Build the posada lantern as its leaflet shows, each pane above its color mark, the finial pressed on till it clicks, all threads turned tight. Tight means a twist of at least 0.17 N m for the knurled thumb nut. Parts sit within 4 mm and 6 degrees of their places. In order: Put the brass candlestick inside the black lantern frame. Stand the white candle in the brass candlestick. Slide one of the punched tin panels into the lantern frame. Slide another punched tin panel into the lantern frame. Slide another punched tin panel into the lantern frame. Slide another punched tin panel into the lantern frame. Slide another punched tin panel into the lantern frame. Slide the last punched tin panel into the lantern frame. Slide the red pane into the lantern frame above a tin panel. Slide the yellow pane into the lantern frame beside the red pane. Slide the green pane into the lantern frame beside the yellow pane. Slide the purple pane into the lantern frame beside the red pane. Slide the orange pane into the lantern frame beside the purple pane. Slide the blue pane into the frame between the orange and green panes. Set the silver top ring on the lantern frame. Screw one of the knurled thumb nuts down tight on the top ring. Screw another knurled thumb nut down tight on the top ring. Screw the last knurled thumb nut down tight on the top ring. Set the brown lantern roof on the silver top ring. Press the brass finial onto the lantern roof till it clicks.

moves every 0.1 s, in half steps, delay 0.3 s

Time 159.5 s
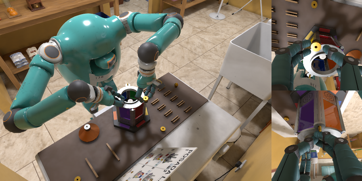C548 R488651370552574543436501577000t500496645i512502645m488503646e393644340 L516648374499600499450499413026t500522645i512479646m488479647e548597441

L502500499500380500500e493478503
L502500499500380500500
L502502499500382500500
L502500499500382500500
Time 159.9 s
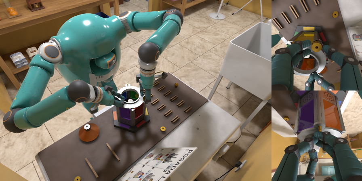C548 R489651370552574543436501577000t500496645i512502645m488503646e393644340 L516649374500600499536499407026t500522645i512479646m488479647e547593442

L502500499500382500500
L500502500501380502500e488472508
L500502500501380502500
L500500500500380500500
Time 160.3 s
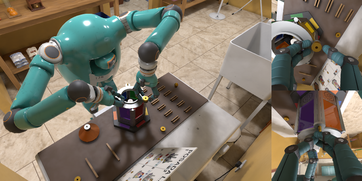C548 R489651370552574543436501577000t500496645i512502645m488503646e393644340 L516649374500600499595500469026t500522645i512479646m488479647e545589443

L501506502502380499500
L500504500500390500500
L502504499500430500500
hold
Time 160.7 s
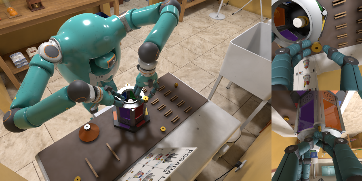C548 R488651370552574543436501577000t500496645i512502645m488503646e393644341 L516649374500600499584501554026t500522645i512479646m488479647e542583444

L502500499500496500500
hold
hold
hold
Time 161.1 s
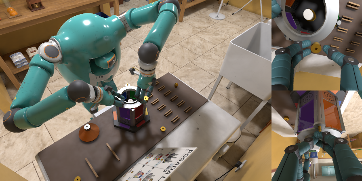C548 R489651370552574543436501577000t500496645i512502645m488503646e393644341 L516649374500600499563501578026t500522645i512479646m488479647e541582444

hold
L501502497
L501504497
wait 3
L502500499500502500500t500495500i500504500m500505500
